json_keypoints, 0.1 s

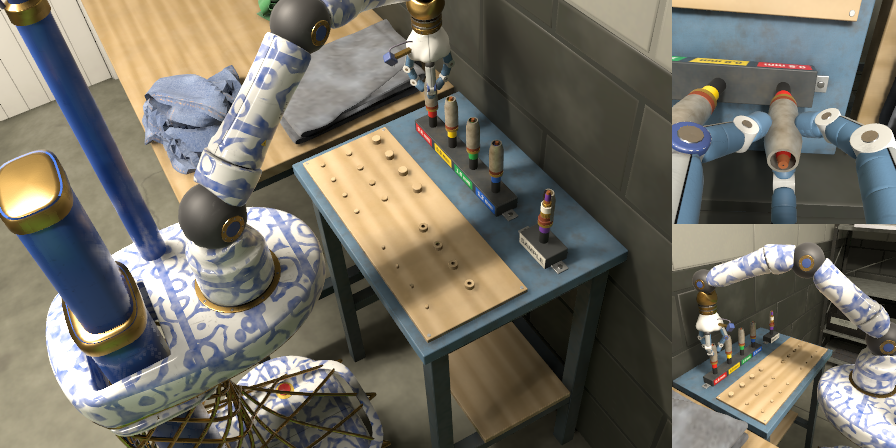R 595 212 125, 0 0 -100, 44 90 0, 20, tips 0 -19 145, 15 9 146, -16 9 146. Base. Camera 1 -877 1101, 19 65 -74, 89 -43 -14
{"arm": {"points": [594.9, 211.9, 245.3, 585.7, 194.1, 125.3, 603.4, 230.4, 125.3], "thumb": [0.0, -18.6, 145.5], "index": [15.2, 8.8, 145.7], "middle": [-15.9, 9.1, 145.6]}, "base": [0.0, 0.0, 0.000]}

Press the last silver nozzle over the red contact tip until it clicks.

{"arm": {"points": [595.3, 211.2, 246.0, 588.8, 198.8, 126.0, 601.1, 224.0, 126.0], "thumb": [0.0, -19.2, 145.0], "index": [15.3, 8.8, 145.8]}}
